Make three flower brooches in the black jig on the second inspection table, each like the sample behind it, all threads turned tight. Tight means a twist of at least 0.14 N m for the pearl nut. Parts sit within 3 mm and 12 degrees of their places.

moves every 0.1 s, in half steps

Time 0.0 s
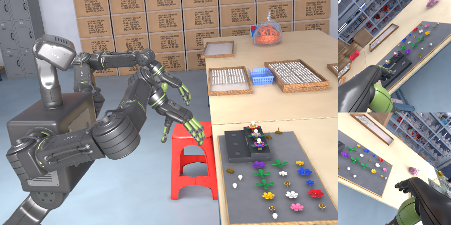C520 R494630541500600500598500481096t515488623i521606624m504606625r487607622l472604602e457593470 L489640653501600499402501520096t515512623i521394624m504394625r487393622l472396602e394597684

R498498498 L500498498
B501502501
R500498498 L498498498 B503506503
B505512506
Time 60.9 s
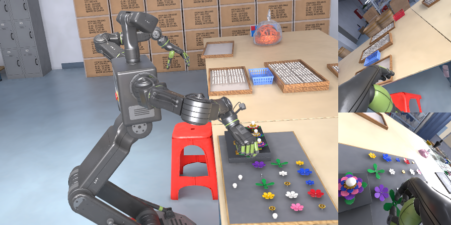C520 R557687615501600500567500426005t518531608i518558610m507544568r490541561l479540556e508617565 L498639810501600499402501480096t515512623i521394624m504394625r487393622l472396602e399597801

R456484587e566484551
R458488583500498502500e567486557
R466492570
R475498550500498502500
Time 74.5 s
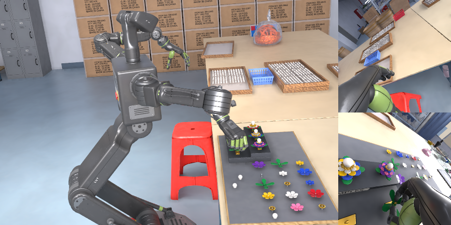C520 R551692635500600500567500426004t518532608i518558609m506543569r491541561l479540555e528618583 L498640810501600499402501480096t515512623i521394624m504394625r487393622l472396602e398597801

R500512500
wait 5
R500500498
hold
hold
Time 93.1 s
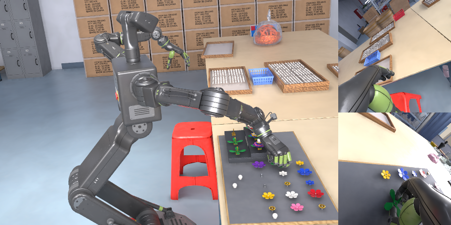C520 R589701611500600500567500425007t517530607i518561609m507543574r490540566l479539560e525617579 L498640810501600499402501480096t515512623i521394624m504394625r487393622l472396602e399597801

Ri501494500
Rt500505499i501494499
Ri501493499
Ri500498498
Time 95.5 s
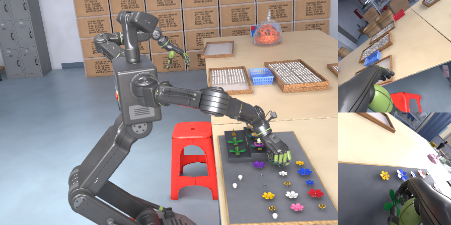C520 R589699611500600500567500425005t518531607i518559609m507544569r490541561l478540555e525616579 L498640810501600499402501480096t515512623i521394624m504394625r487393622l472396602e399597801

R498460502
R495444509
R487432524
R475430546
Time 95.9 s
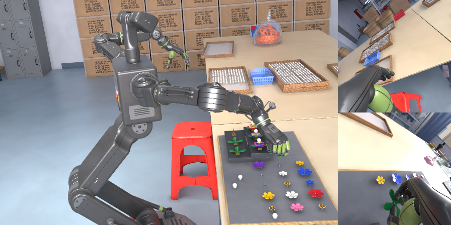C520 R587687613500600500567500425005t518531607i518559609m507544569r490541561l478540555e523612577 L498639810501600499402501480096t515512623i521394624m504394625r487393622l472396602e399597801

R463440564
R457458575
R456476583500498502500e528480536
R454490586e533482546
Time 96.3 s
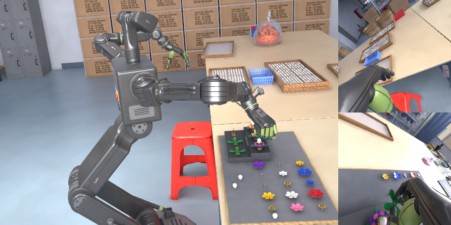C520 R578678629500600500567500426005t518531607i518559609m507544569r490541561l478540555e527607583 L498639810501600499402501480096t515512623i521394624m504394625r487393622l472396602e399597801

R452496586
R451500588
R450504586500498500500
R450506586
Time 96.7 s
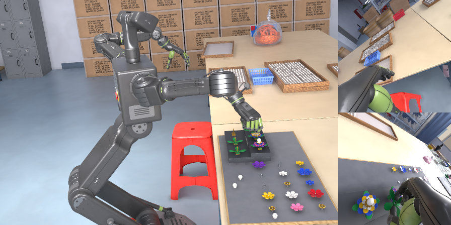C520 R567678649500600499568500426005t518531607i518559609m507544569r490541561l478540555e535606596 L498640810501600499402501480096t515512623i521394624m504394625r487393622l472396602e399597801

R452510584
R452516586
R454520582502498502500e524498593
R454522582e518490596
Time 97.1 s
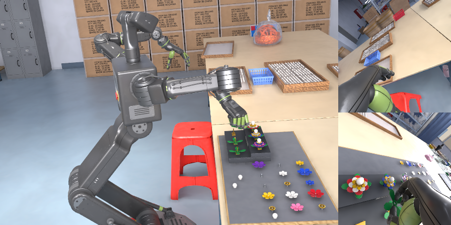C520 R556681668500600500568500427005t518531607i518559609m507544569r490541561l478540555e542607615 L498640810501600499402501480096t515512623i521394624m504394625r487393622l472396602e399597801

R460520571e513500585
R468518553500500500500
R479510534
R490502514
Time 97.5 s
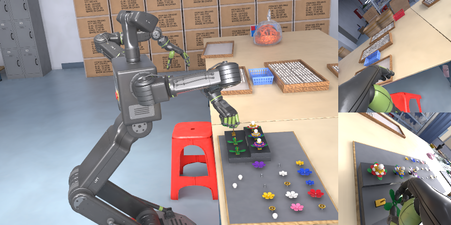C520 R549685680500600500568500427005t518531607i518559609m507544569r490541561l478540555e544608630 L498640810501600499402501480096t515512623i521394624m504394625r487393622l472396602e399597801

hold
hold
hold
hold
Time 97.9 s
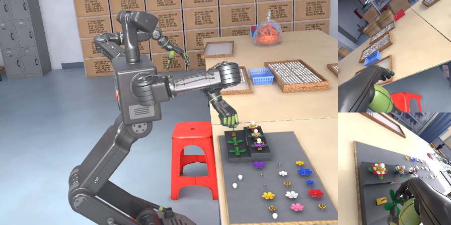C520 R549685681500600500569500427005t518531607i518559609m507544569r490541561l478540555e544608630 L498640810501600499402501480096t515512623i521394624m504394625r487393622l472396602e399596801

R512504502
R525512506
R523514507500502500500
R515512504
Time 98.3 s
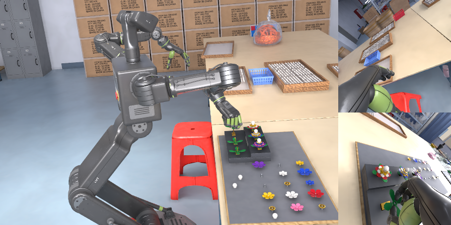C520 R553688682500600500568500426005t518531607i518559609m507544569r490541561l478540555e544610631 L498640810501600499402501480096t515512623i521394624m504394625r487393622l472396602e398597801

R508512501
R502510500
R500508498
R500510498
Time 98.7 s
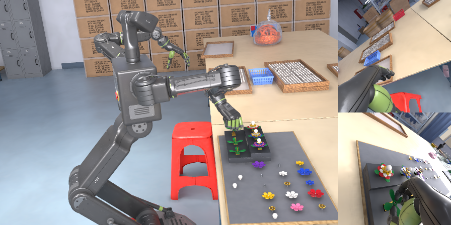C520 R554690683500600500568500427005t518531607i518559609m507544569r490541561l478540555e544611632 L498640810501600499402501480096t515512623i521394624m504394625r487393622l472396602e399597801

R500516498
R498520498
R498516498
R500510498
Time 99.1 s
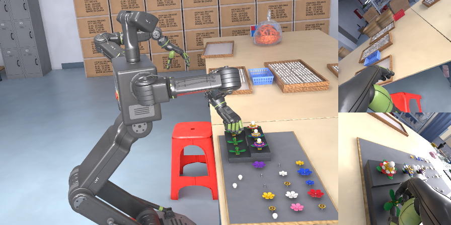C520 R554694683500600500568500427005t518531607i518559609m507544569r490541561l478540555e545614633 L498640810501600499402501480096t515512623i521394624m504394625r487393622l472396602e399597801

R500504498
hold
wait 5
Ri500496497
Rt500499500i500501498m500499502r500500502l500500501
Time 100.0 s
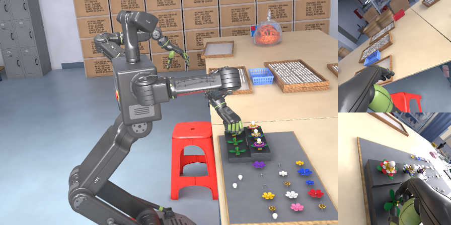C520 R554694683500600500568500427005t518531607i518559609m507544569r490541561l478540555e545614633 L498640810501600499402501480096t515512623i521394624m504394625r487393622l472396602e399597801

Rt499496500i499507498m500499505r500499504l501499503
Rt499495499i499508499r500499505
Rt499495499i499507500m499500504r500499503l500499503
Rr500500502
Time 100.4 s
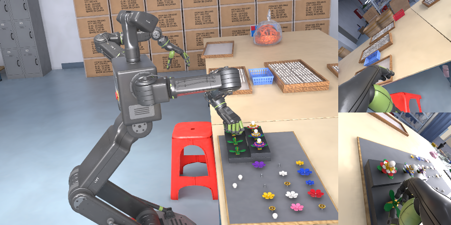C520 R554694683500600500568500427014t517527606i517567608m506543574r490540565l479539559e545614633 L498640810501600499402501480096t515512623i521394624m504394625r487393622l472396602e399597801

Ri500501500l500500501
Rt500501500
Ri500499500
hold
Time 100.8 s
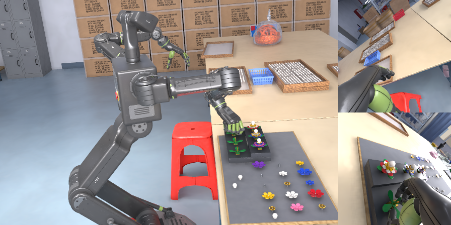C520 R554694683500600500568500427015t517526606i517568608m506543575r490540566l479539560e545614633 L498640810501600499402501480096t515512623i521394624m504394625r487393622l472396602e399597801

hold
R500488498
R500474498
R500466498
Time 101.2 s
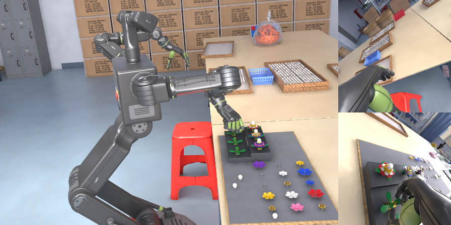C520 R554691683500600500568500427014t517526606i517568608m506543575r490540566l479539560e544613632 L498640810501600499402501480096t515512623i521394624m504394625r487393622l472396602e399597801

R501462494t499494501i499506500
R509456478t499489501i499511500
R520452461
R531456439
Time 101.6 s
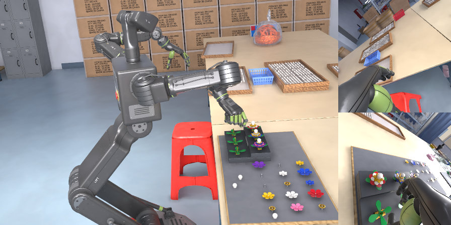C520 R557682677500600500568500427029t516516607i516578608m506543575r490540566l479539560e544607626 L498640810501600499402501480096t515512623i521394624m504394625r487393622l472396602e399597801

R539464423
R546478412
R547490410
R548496412
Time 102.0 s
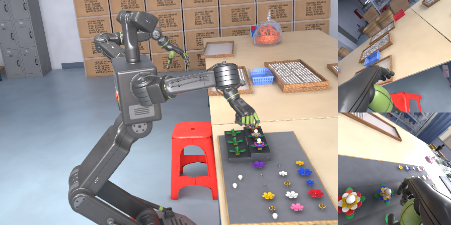C520 R567678658500600500568500427031t516515607i516579608m506543575r490540566l479539560e539603608 L498640810501600499402501480096t515512623i521394624m504394625r487393622l472396602e399597801

R548498412
R547498410
R547498410
R545500410
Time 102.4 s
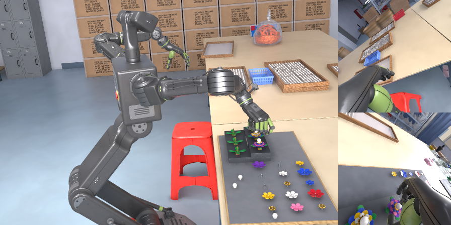C520 R578677639500600500568500427031t516515607i516579608m506543575r490540566l479539560e533604592 L498640810501600499402501480096t515512623i521394624m504394625r487393622l472396602e398597801

R547502410e466502446
R548504412e469504456
R546510412e472510460
R544522415e477516467
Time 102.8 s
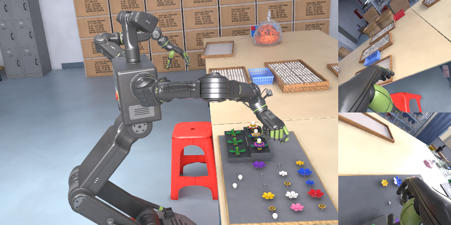C520 R588679620500600500568500427031t516515607i516579608m506543575r490540566l479539560e526605582 L498639810501600499402501480096t515512623i521394624m504394625r487393622l472396602e398597801

R544532417e482520474
R544536419e487528480
R542538419e487536480
R542538419e492534487
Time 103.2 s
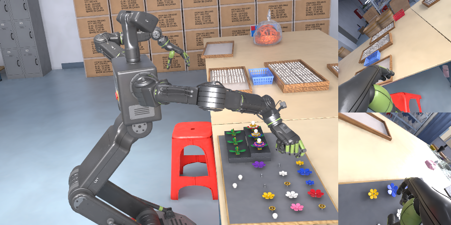C520 R598688602499600500568501427031t516515607i516579608m506543575r490540566l479539560e523611577 L498639810501600499402501480096t515512623i521394624m504394625r487393622l472396602e398597801

R541536423e497520496
R533530436500498498500
R524520456
R513510476
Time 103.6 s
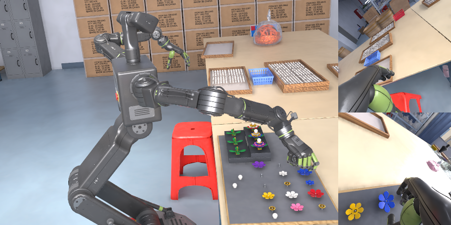C520 R605694589500600500569500427031t516515607i516579608m506543575r490540566l479539560e523615577 L498639810501600499402501480096t515512623i521394624m504394625r487393622l472396602e399597801

hold
hold
hold
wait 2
R500498502
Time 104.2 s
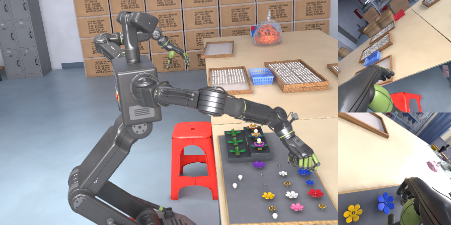C520 R605694589500600500569500427031t516515607i516579608m506543575r490540566l479539560e523615577 L498640810501600499402501480096t515512623i521394624m504394625r487393622l472396602e399597801

hold
hold
hold
R505506503
R511514506
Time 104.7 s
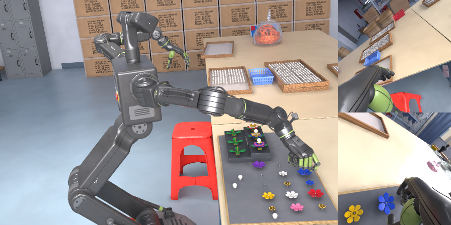C520 R605694590500600500568500427031t516515607i516579608m506543575r490540566l479539560e523616578 L498639810501600499402501480096t515512623i521394624m504394625r487393622l472396602e399597801

R511520508
R509520505500498500500
R505518503
R500514500
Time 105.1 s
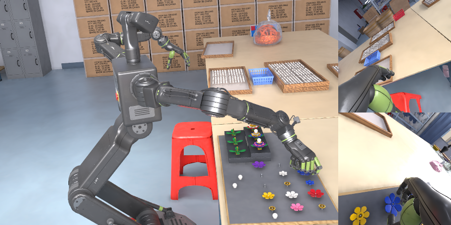C520 R608699591500600500569500428031t516515607i516579608m506543575r490540566l479539560e526618580 L498640810501600499402501480096t515512623i521394624m504394625r487393622l472396602e399597801

R500508500
hold
hold
R498498498t500503499i500495500
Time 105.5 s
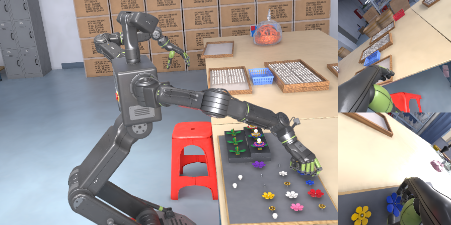C520 R608700591500600500569500428030t516515607i516579608m506543575r490540566l479539560e526618581 L498640810501600499402501480096t515512623i521394624m504394625r487393622l472396602e399597801

Rt500504499
hold
Rt501505500i501495500
Rt500501500i500498499m500500499
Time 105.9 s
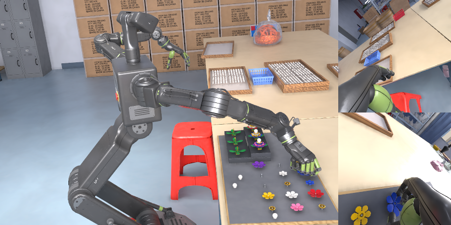C520 R608700591500600500569500428024t516519607i517574608m506543575r490540566l479539560e526618580 L498640810501600499402501480096t515512623i521394624m504394625r487393622l472396602e399597801

Rt500502500i500498499m501500497r500500498l500501498
Rr500500497l500500497
Rt500503499i500497499m500500497
Rm500500497r500500497l500500498
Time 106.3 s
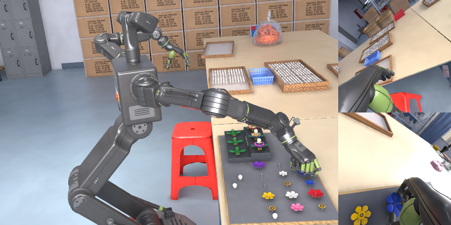C520 R608700591500600500569500428024t516519607i516573608m506543571r491540563l479539557e526618580 L498640810501600499402501480096t515512623i521394624m504394625r487393622l472396602e399597801

hold
hold
R500492500m500500499r499501499l500501499
R500482500
R500474498
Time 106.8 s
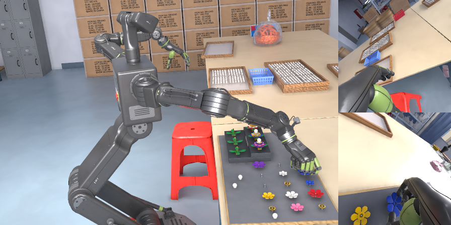C520 R608698591500600500569500428024t516520606i516573608m506543569r490541561l478540555e526618580 L498640810501600499402501480096t515512623i521394624m504394625r487393622l472396602e399597801

R496468503
R481468523500498500500
R462468542500494502500
R448464558500492500500
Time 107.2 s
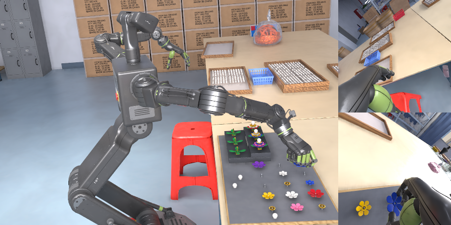C520 R603692596500600500571500429024t516520606i516573608m506543569r490541561l478540555e523615577 L498640810501600499402501480096t515512623i521394624m504394625r487393622l472396602e399597801

R441460567500492500500
R440458570500492502500
R440458570500492502500
R438460570500490502500e496478499
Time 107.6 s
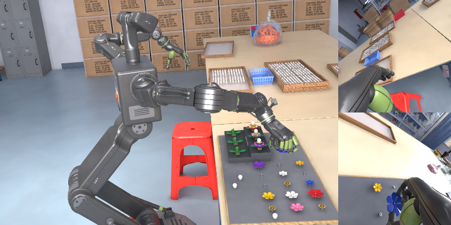C520 R590683610500600500575500434024t516520606i516573608m506543569r490541561l478540555e520611574 L498640810501600499402501480096t515512623i521394624m504394625r487393622l472396602e399597801

R438464572500490502500e500480502
R436474574502490502500e508484511
R432488575500490502500
R432494575500490500500
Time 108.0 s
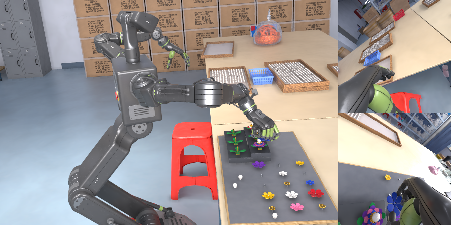C520 R576677626500600500580500440024t516520606i516573608m506543569r490541561l478540555e521607576 L498640810501600499402501480096t515512623i521394624m504394625r487393622l472396602e399597801

R433498577500490500500
R435502577500490502500
R434508575500490502500
R436520572502492502500e541496559
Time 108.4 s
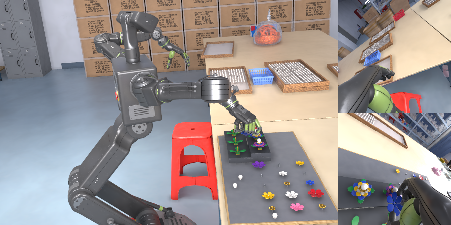C520 R561678643501600499584499446024t516520606i516573608m506543569r490541561l478540555e528607584 L498640810501600499402501480096t515512623i521394624m504394625r487393622l472396602e399597801

R441528567502492502500e542504564
R451526554500492502500
R465522540500494502500
R483512519
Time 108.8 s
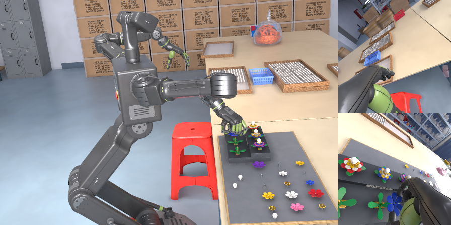C520 R550684655500600500587500450024t516520606i516573608m506543569r490541561l478540555e536609597 L498640810501600499402501480096t515512623i521394624m504394625r487393622l472396602e399597801

hold
R500500498
R500500498
hold
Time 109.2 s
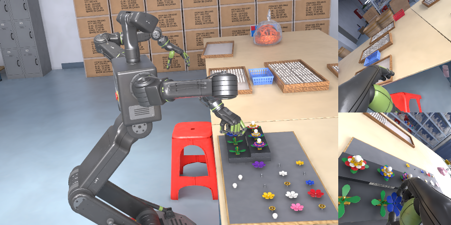C520 R549684656500600500587500451024t516520606i516573608m506543569r490541561l478540555e536609598 L498640810501600499402501480096t515512623i521394624m504394625r487393622l472396602e399597801

hold
hold
R501500496
hold
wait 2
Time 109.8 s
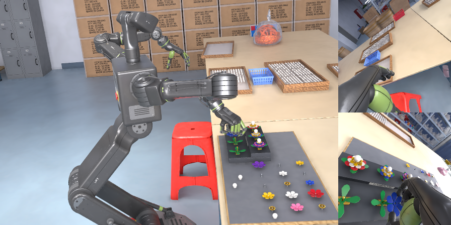C520 R550684656499600500587501451024t516520606i516573608m506543569r490541561l478540555e536609597 L498640810501600499402501480096t515512623i521394624m504394625r487393622l472396602e399597801

R507506507
R514512514500502498500
R514514514
R509514509
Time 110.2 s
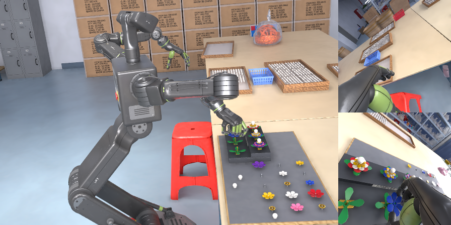C520 R552686658500600500586500450024t516520606i516573608m506543569r490541561l478540555e538610600 L498640810501600499402501480096t515512623i521394624m504394625r487393622l472396602e399597801

R505512503
R502508498
R500508498
R500510498
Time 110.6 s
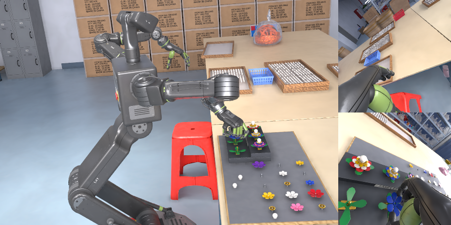C520 R553689659500600500586500450024t516520606i516573608m506543569r490541561l478540555e538612601 L498640810501600499402501480096t515512623i521394624m504394625r487393622l472396602e399597801

R500516498
R500520498
R500516498
R500508498
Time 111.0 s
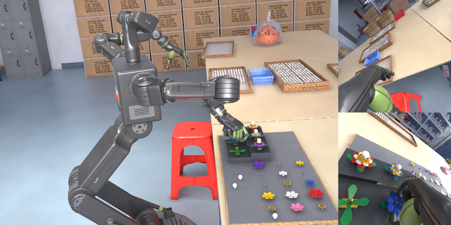C520 R552693659500600500587500450024t516520606i516573608m506543569r490541561l478540555e539614602 L498640810501600499402501480096t515512623i521394624m504394625r487393622l472396602e399597801

hold
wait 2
Rt500501500i500499500
Rt500501500i500499500
Rt498498501i500502500
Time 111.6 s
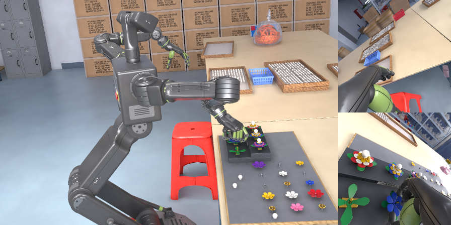C520 R552693659500600500586500450024t516520607i516574608m506543569r490541561l478540555e539614602 L498640810501600499402501480096t515512623i521394624m504394625r487393622l472396602e399597801

Rt499496502i500504500
hold
Rt501498500m500500501
Rm500500502r500500502l500500502
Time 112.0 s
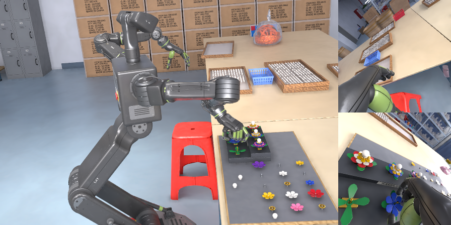C520 R552693659500600500587500450030t515516608i516578608m506543569r490541561l478540555e539614602 L498640810501600499402501480096t515512623i521394624m504394625r487393622l472396602e399597801

Rm500500504
Rm500500504r500499503
Rr500500502l500500501
Rr500500502l501500501
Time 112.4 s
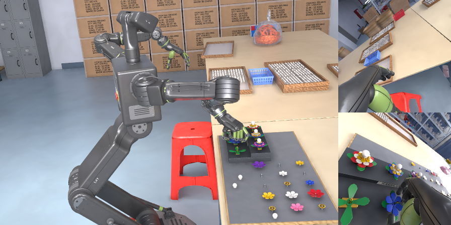C520 R552693659500600500586500450030t516516608i516578608m506543573r490540565l478540558e539614602 L498640810501600499402501480096t515512623i521394624m504394625r487393622l472396602e399597801

Rm500500501r500500502
Rl501500501
R500494498l500499501
R500486498
R500476498
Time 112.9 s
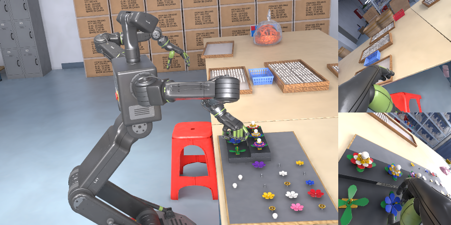C520 R552691659500600500587500450030t516516608i516578608m506543574r490540566l478539559e539614602 L498640810501600499402501480096t515512623i521394624m504394625r487393622l472396602e399597801

R500470498l501500501
R504464485500494500500
R513460464500486502500
R519460440500476502500
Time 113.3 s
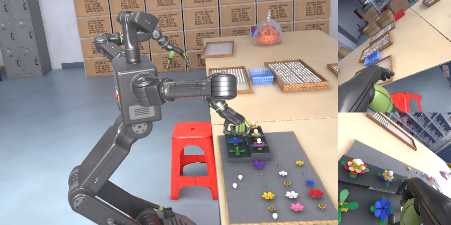C520 R554683654500600500590500456030t516516608i516578608m506543574r490540566l479539560e535609596 L498640810501600499402501480096t515512623i521394624m504394625r487393622l472396602e399597801

R523464424500468500500
R526474415502464500500
R528488415502464500500
R526498417500464500500
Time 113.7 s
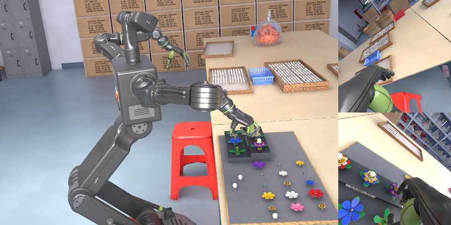C520 R560679636499600500598501482030t516516608i516578608m506543574r490540566l479539560e517609572 L498639810501600499402501480096t515512623i521394624m504394625r487393622l472396602e399597801

R528500415500462500500
R528502415500464500500
R528504415500464498500
R526520419500464498500
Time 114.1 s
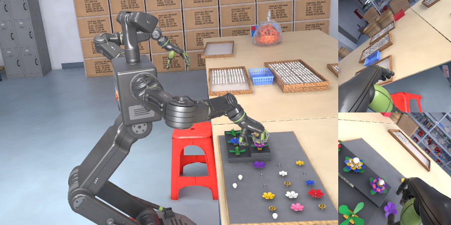C520 R566680618500600501600500509030t516516608i516578608m506543574r490540566l479539560e495616558 L498639810501600499402501480096t515512623i521394624m504394625r487393622l472396602e398597801

R524548430500468500500
R517564449498478500500
R509560476
R501542494500498500500
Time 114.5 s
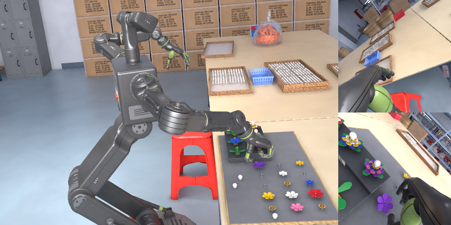C520 R569692609499600500597501522030t516516608i516578608m506543574r490540566l479539560e490619556 L498639810501600499402501480096t515512623i521394624m504394625r487393622l472396602e398597801

R500518500
hold
R500498502
hold
